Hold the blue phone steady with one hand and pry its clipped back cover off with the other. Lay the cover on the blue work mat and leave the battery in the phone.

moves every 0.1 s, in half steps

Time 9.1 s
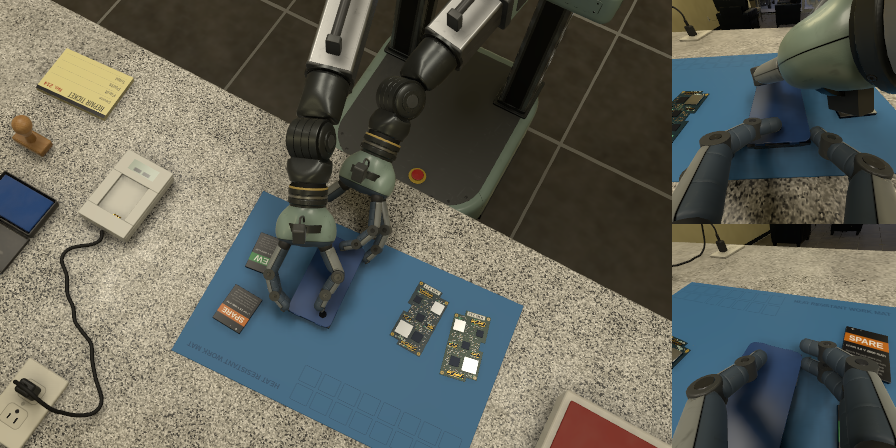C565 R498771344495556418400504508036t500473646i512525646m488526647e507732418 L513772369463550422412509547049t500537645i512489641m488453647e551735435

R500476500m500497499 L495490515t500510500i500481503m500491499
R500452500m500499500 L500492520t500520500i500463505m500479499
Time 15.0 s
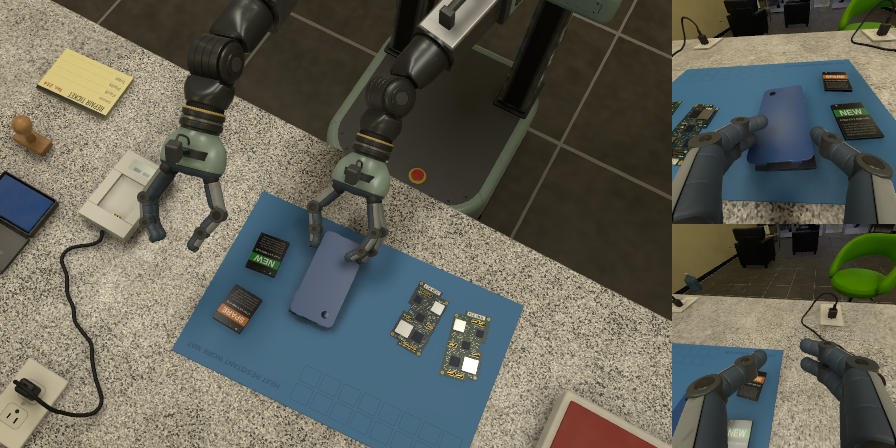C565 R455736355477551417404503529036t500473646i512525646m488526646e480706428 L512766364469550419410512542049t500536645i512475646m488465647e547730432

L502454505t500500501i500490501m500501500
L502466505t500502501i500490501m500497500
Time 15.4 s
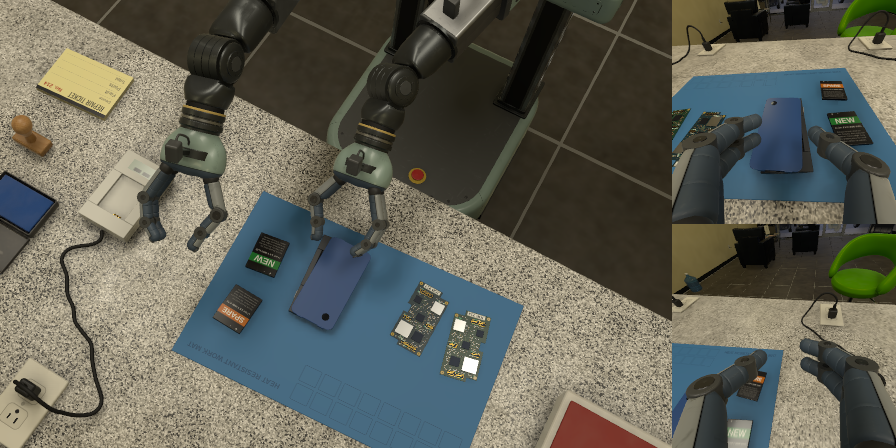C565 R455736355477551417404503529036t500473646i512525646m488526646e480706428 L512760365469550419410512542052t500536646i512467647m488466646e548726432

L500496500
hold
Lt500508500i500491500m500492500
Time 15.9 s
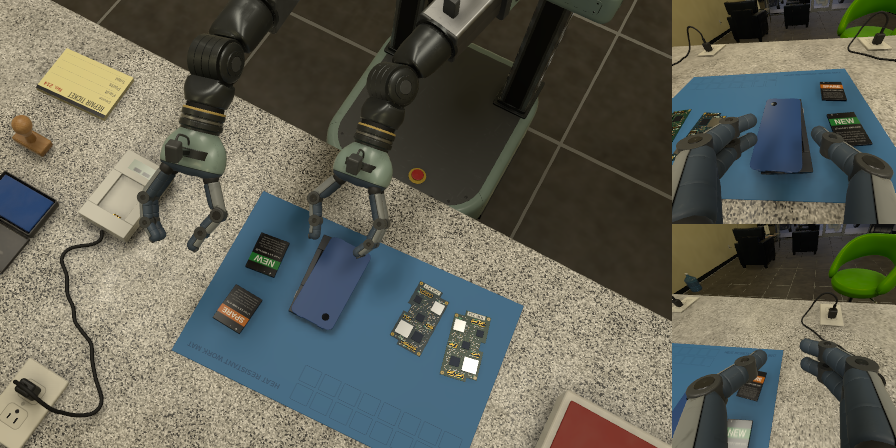C565 R455736355477551417404503529036t500473646i512525646m488526646e480706428 L512760365469550419410512542067t500543646i512459647m488459647e548726432

L502502496
L502504495500502500500t500507499
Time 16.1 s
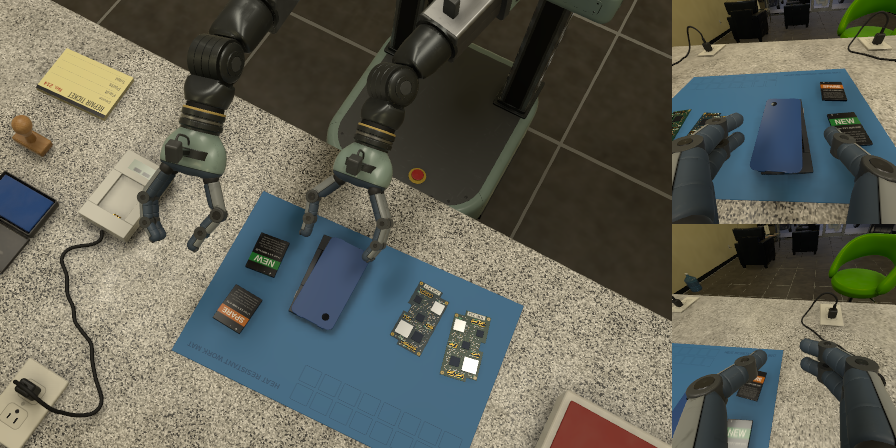C565 R455736355477551417404503529036t500473646i512525646m488526646e480706428 L512760364469550419410512542093t500556646i512446647m488446647e548726432

L503504493
L504504491
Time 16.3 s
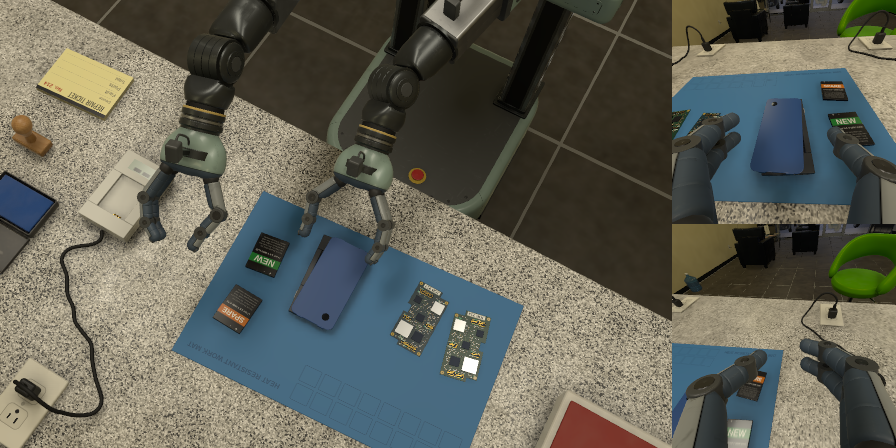C565 R455736355477551417404503529036t500473646i512525646m488526646e480706428 L512761364468550419410512543097t500557646i512443647m488443647e548726431

L504504491500502500500
L504504491
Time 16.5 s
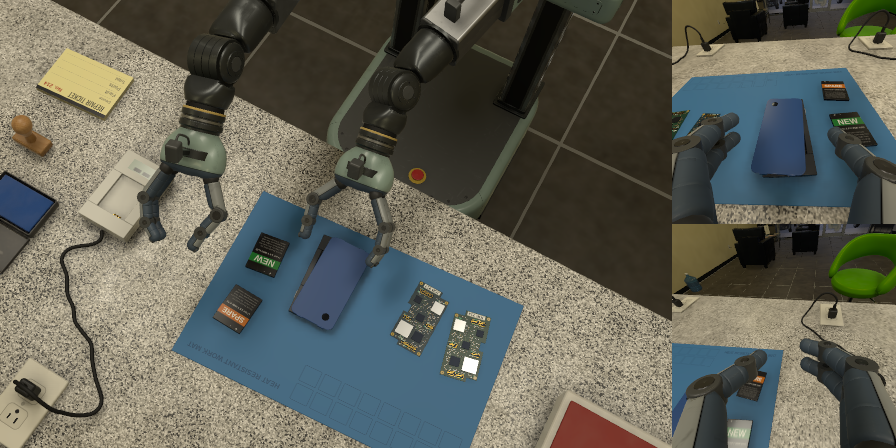C565 R455736355477551417404503529036t500473646i512525646m488526646e480706428 L512761363468550419411512543098t500558645i512443647m488443646e548726431

L503504493500502500500
L503506493
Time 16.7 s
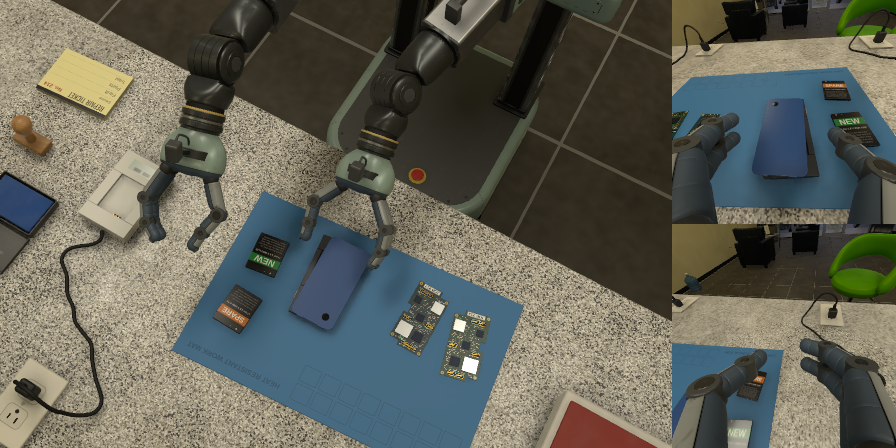C565 R455736355477551417404503529036t500473646i512525646m488526646e480706428 L512762362468550420411512544098t500558645i512443647m488443646e549727430

L502512495
L502518496
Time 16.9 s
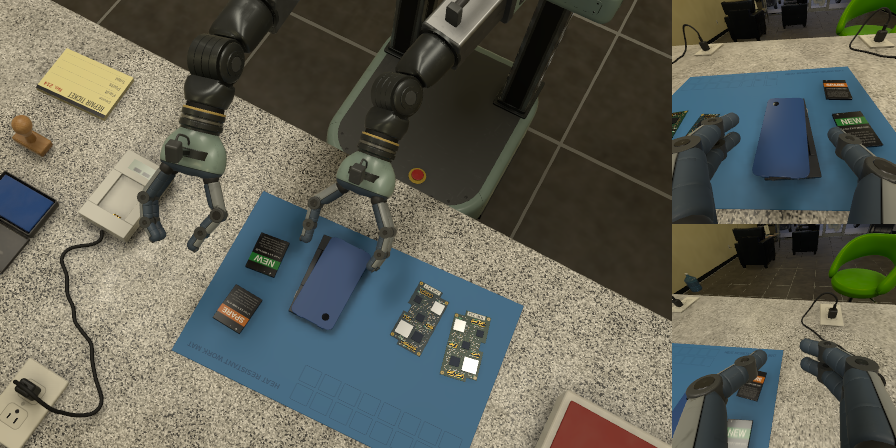C565 R455736355477551417404503529036t500473646i512525646m488526646e480706428 L513762362467550420411512544098t500558645i512443647m488443646e549728430

L500524500
L502528501
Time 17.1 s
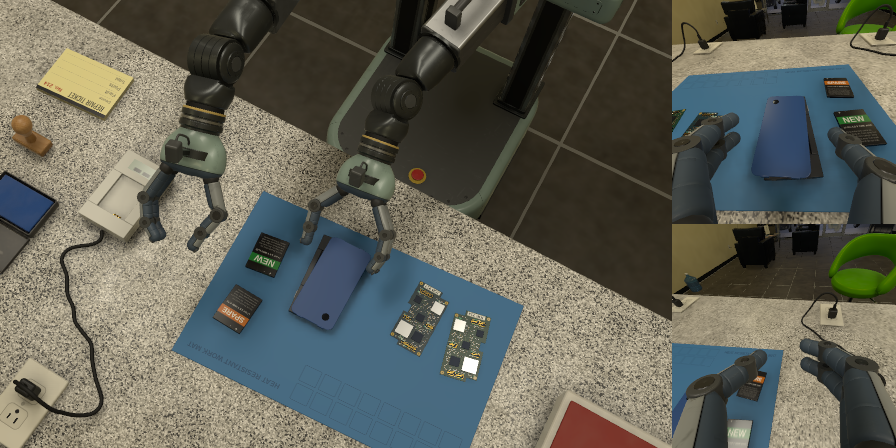C565 R455736355477551417404503529036t500473646i512525646m488526646e480706428 L513764362467550420411512544098t500558645i512443647m488443646e549729429

L501532503
L502532501
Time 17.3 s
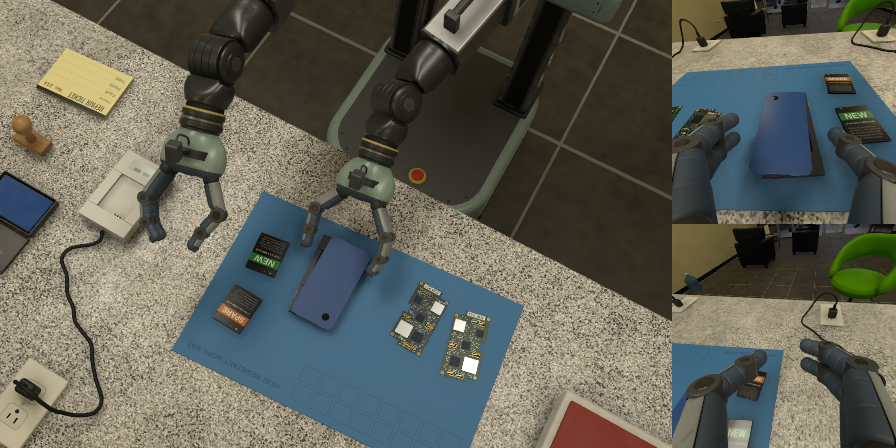C565 R455736355477551417404503529036t500473646i512525646m488526646e480706428 L513767362467550420411512544098t500558645i512443647m488443646e549731429

L500530500
L500526500
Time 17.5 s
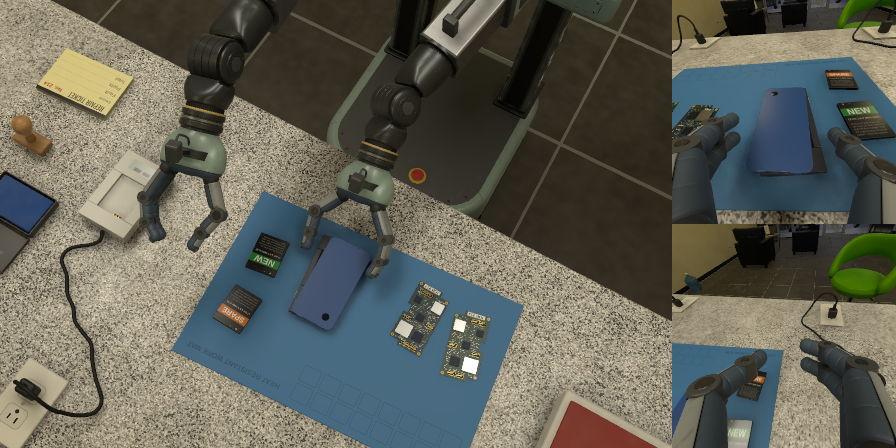C565 R455736355477551417404503529036t500473646i512525646m488526646e480706428 L513769362467550420411512544098t500558645i512443647m488443646e549733429

L500520500
L500512500
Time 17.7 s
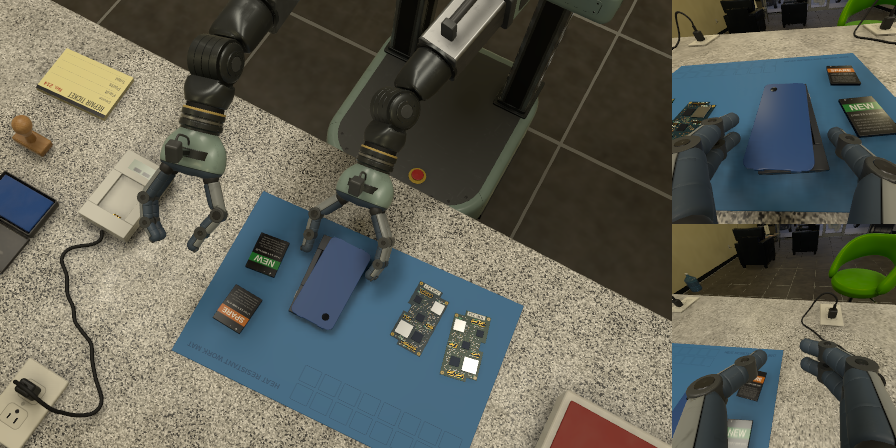C565 R455736355477551417404503529036t500473646i512525646m488526646e480706428 L513771362467550420411512544098t500558645i512443647m488443646e549735429

L500506500
hold
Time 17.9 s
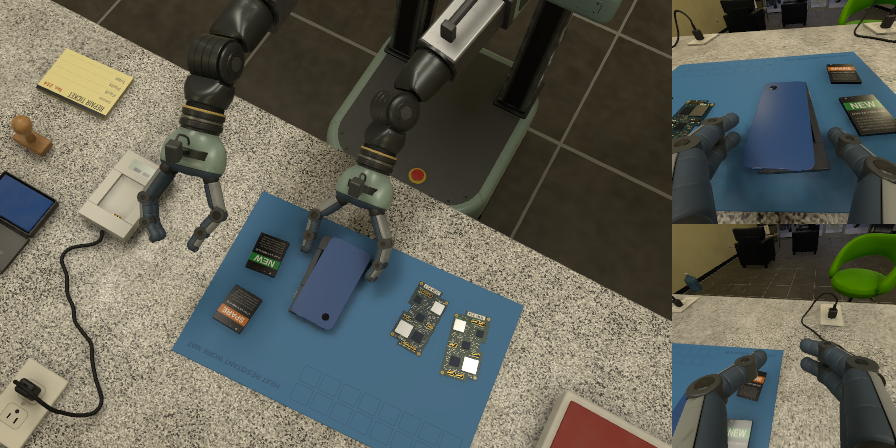C565 R455736355477551417404503529036t500473646i512525646m488526646e480706428 L513772362467550420411512544098t500558645i512443647m488443646e549735429

Lt500501500
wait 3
L500498500t500491500i500508500m500509500
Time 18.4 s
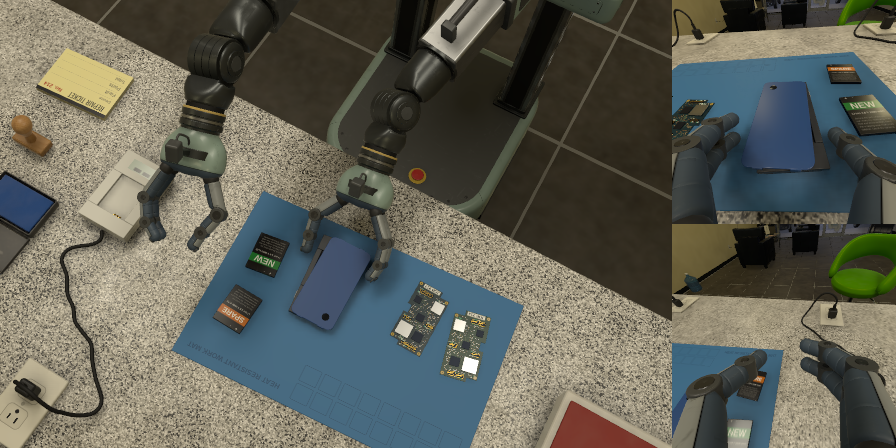C565 R455736355477551417404503529036t500473646i512525646m488526646e480706428 L513772362467550420411512544098t500558645i512443647m488443646e549736429

L500494500t500488500i500511500m500512500
L498494499i500511500m500512500
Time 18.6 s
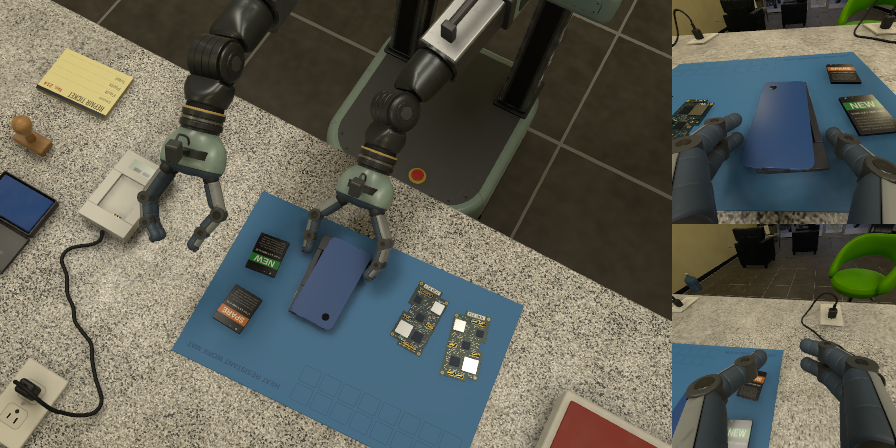C565 R455736355477551417404503529036t500473646i512525646m488526646e480706428 L513772362467550420411512544087t500552645i512449647m488449646e549735429

L497494501t500492500i500511500m500512500
Lt500507500i500512500m500512500
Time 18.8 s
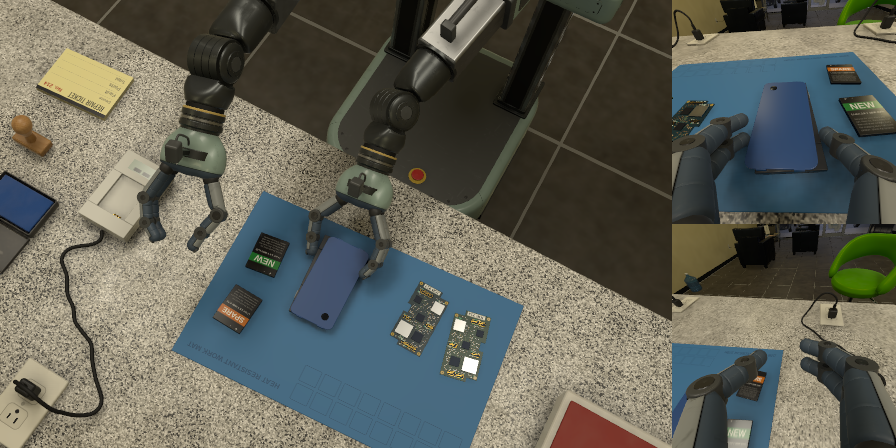C565 R455736355477551417404503529036t500473646i512525646m488526646e480706428 L513772362467550420411512544078t500548645i512453647m488454646e549735429

L497496501t500507500i500501500m500501500
L497498501t500499500i500502500m500503500
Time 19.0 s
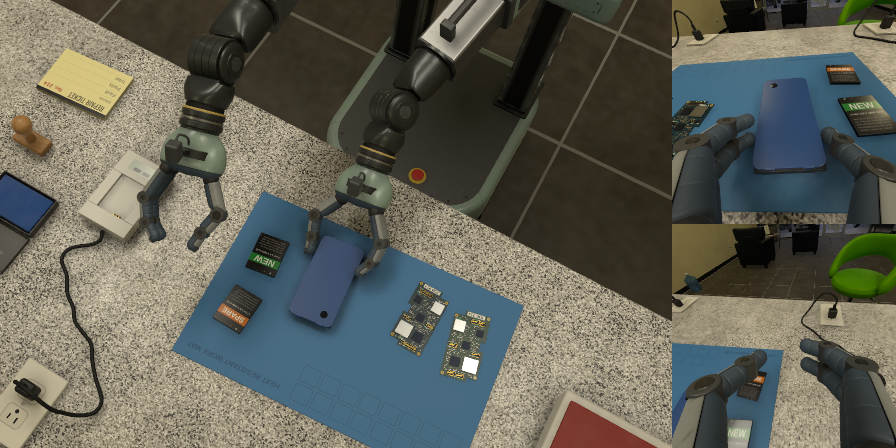C565 R455736355477551417404503529036t500473646i512525646m488526646e480706428 L512772362467550420411512544075t500552646i512460647m488461647e548735429

L497498503t500490500i500504500m500505500
L497498503t500493500i500505500m500505500
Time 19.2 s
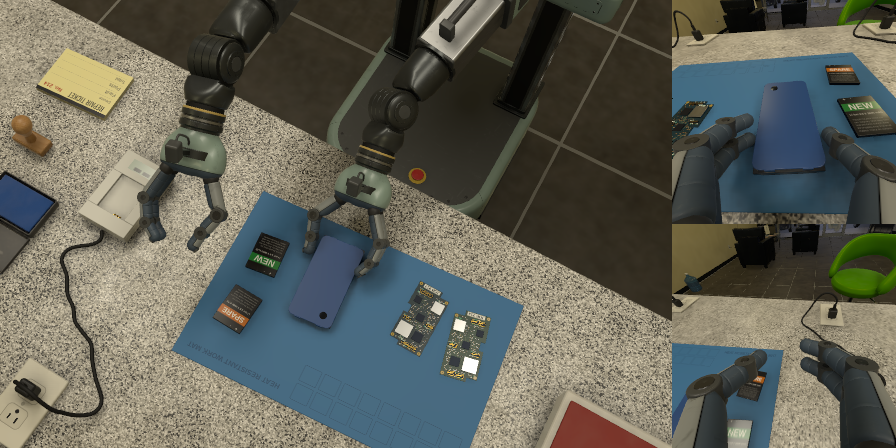C565 R455736355477551417404503529036t500473646i512525646m488526646e480706428 L512772362467550420411512544072t500549646i512460647m488461647e548735429

L497498503t500487500i500505500m500504500
Lt500498500i500501500m500502500
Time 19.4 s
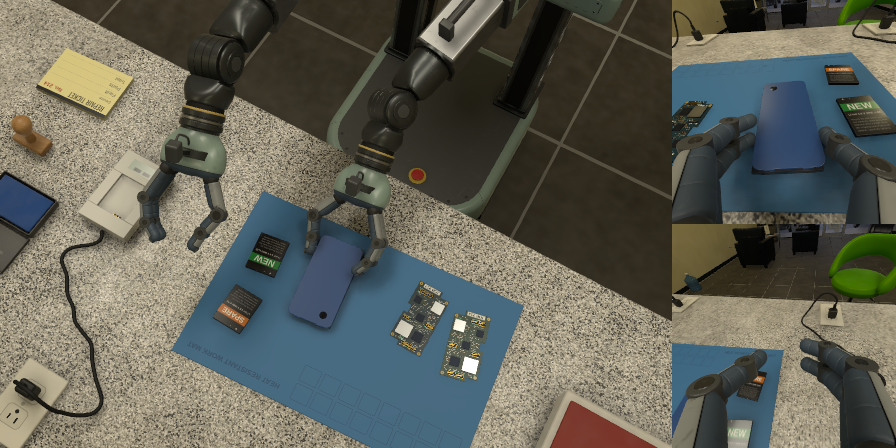C565 R455736355477551417404503529036t500473646i512525646m488526646e480706428 L512772362467550420411512544067t500546646i512463647m488461647e548735429

L497498501t500495500i500502500m500505500
L497498501i500503499m500509499
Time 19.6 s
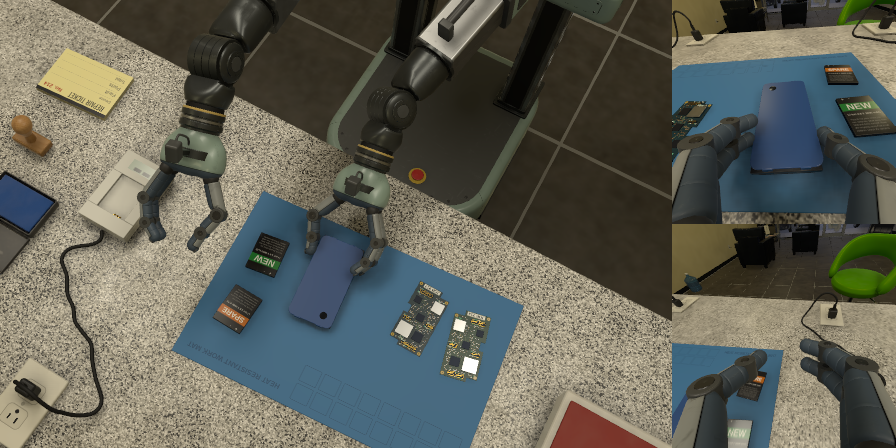C565 R455736355477551417404503529036t500473646i512525646m488526646e480706428 L512772362467550420411512544067t500545646i512464647m488460647e548735429

Lt500495500
Lt500494500i500504500m500510499
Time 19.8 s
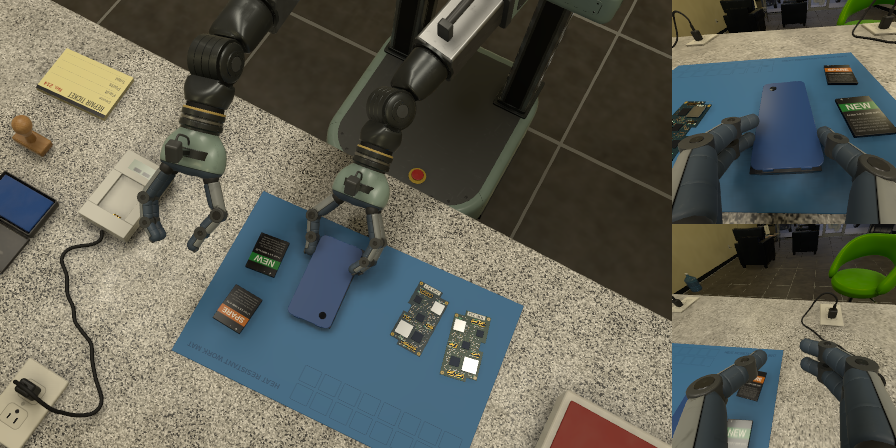C565 R455736355477551417404503529036t500473646i512525646m488526646e480706428 L511772362467550420411512544065t500545646i512466646m488461647e547735429

Li500503500
Li500502500
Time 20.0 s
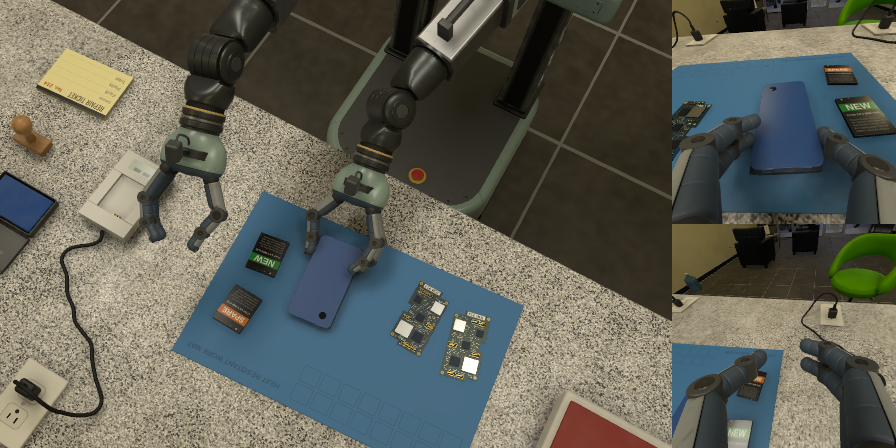C565 R455736355477551417404503529036t500473646i512525646m488526646e480706428 L511771362467550420411512544064t500545646i512468646m488461647e547735429

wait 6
L499496502
L500492500
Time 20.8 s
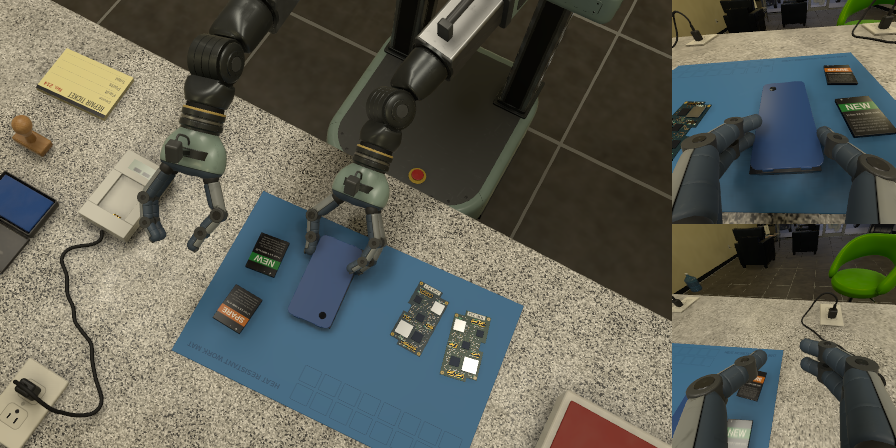C565 R455736355477551417404503529036t500473646i512525646m488526646e480706428 L511771362467550420411512544064t500545646i512468646m488461647e547735429

L500488500
L500484500
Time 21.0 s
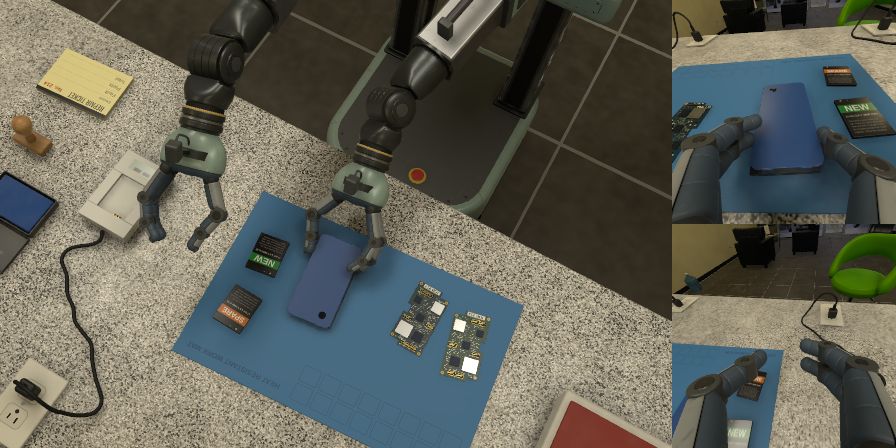C565 R455736355477551417404503529036t500473646i512525646m488526646e480706428 L511771362467550420411512544064t500545646i512468646m488461647e547734429

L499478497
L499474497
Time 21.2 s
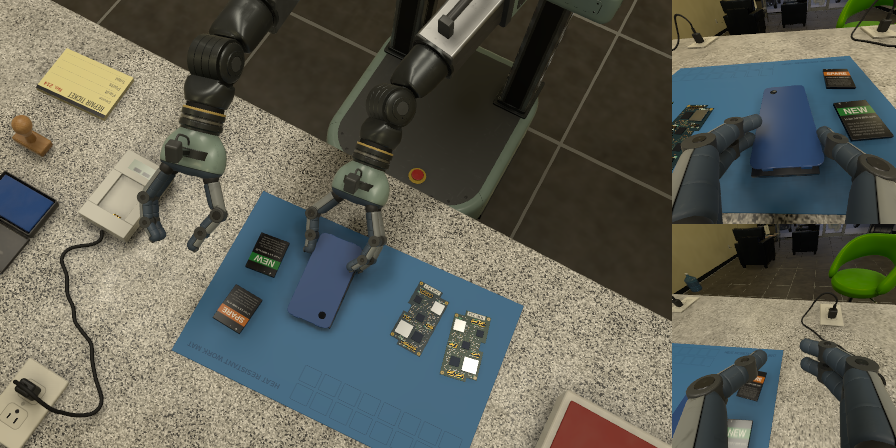C565 R455736355477551417404503529036t500473646i512525646m488526646e480706428 L511769362467550420411512544064t500545646i512468646m488461647e547733429

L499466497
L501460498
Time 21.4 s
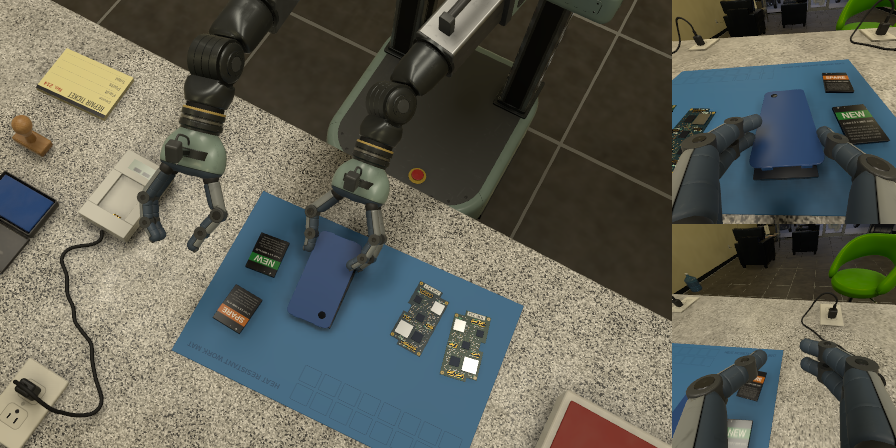C565 R455736355477551417404503529036t500473646i512525646m488526646e480706428 L511767362467550420411512544064t500545646i512468646m488461647e547732429

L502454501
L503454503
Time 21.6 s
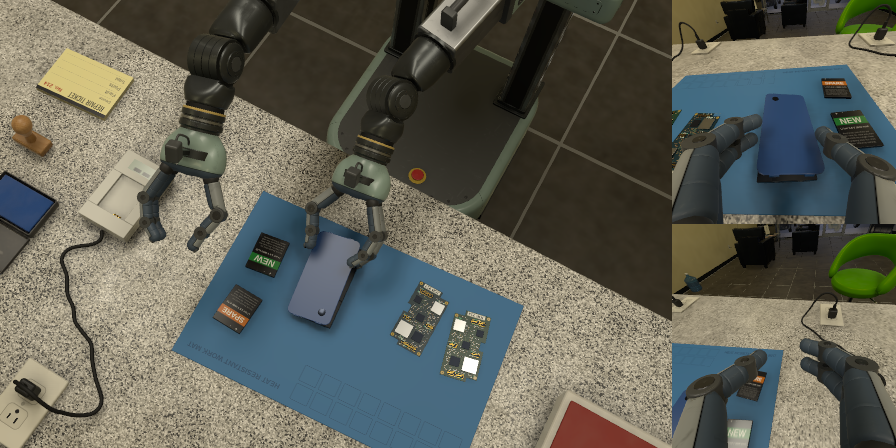C565 R455736355477551417404503529036t500473646i512525646m488526646e480706428 L511763362467550420411512544058t500542646i512468646m488466646e547729429

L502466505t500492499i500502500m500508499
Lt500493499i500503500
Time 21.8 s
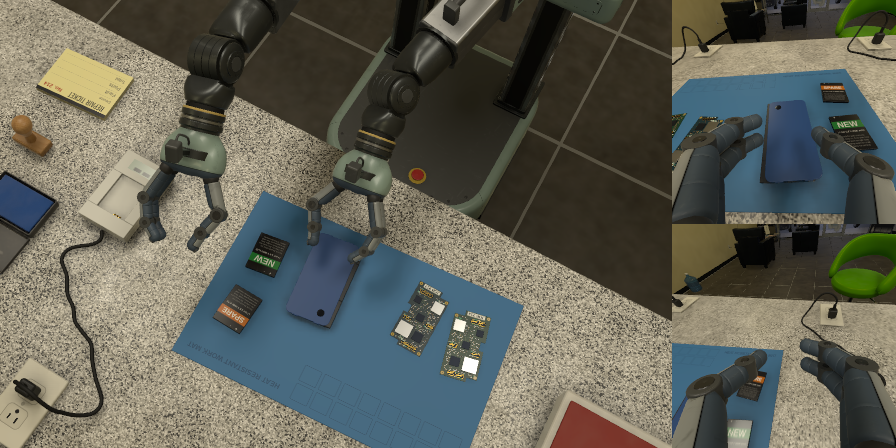C565 R455736355477551417404503529036t500473646i512525646m488526646e480706428 L511760362467550420411512544052t500538645i512469646m488470646e548726430

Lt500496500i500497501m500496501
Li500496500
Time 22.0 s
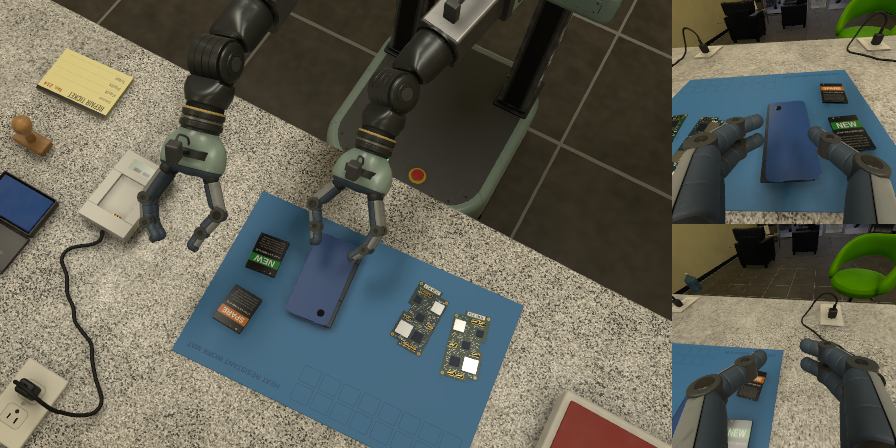C565 R455736355477551417404503529036t500473646i512525646m488526646e480706428 L511760362467550420411512544050t500535645i512468647m488469646e548726430

hold
Lt500502500i500497500m500497500
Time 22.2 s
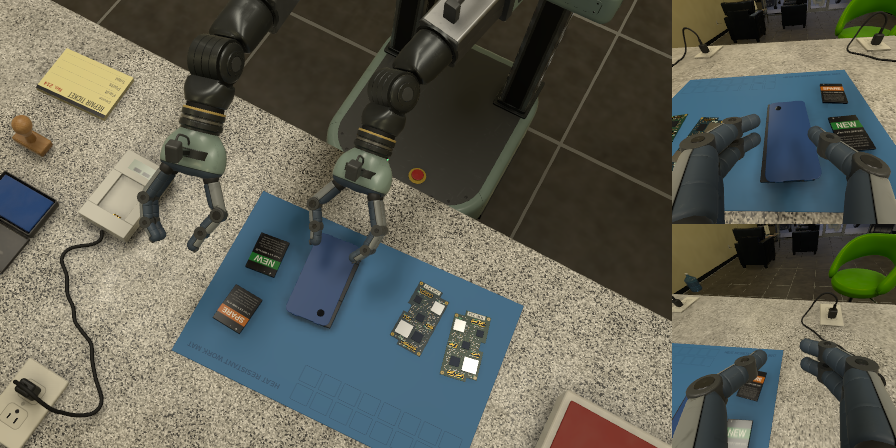C565 R455736355477551417404503529036t500473646i512525646m488526646e480706428 L511760362467550420411512544052t500535646i512466646m488466647e548726430

Lt500513500i500486500m500486500
L500500500t500519500i500481500m500481500
